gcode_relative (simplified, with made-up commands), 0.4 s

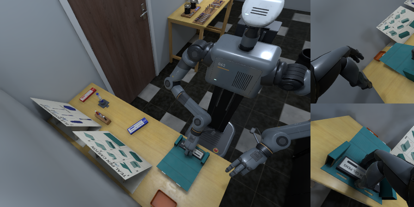R 443 -30 21, 2 5 -100, 100 -6 2, 46, tips 17 13 124, 26 76 125, 6 76 125, -13 42 57. L 479 193 213, 44 -18 -88, -81 34 -47, 77, tips 17 0 124, 28 -93 125, 6 -93 125, -13 -40 67. Base. Camera 791 52 1021, -43 -40 -81, -57 82 -10

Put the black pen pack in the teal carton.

T1 G91 G1 X0.3 Y0.4 Z27.3 A0.0 B-1.0 C0.0 S53.1
T1 M100 (thumb) -0.2 -3.4 0.1
T1 M100 (index) 0.1 4.7 0.2
T1 M100 (middle) 0.0 4.7 0.3
T2 G91 G1 X-24.4 Y65.3 Z9.2 A-0.2 B0.4 C6.5 S69.4
T2 M100 (thumb) 0.5 -2.1 0.1
T2 M100 (index) -0.4 0.7 0.0
T2 M100 (middle) 0.0 0.7 0.0
T2 M100 (ring) 0.0 0.0 -1.3
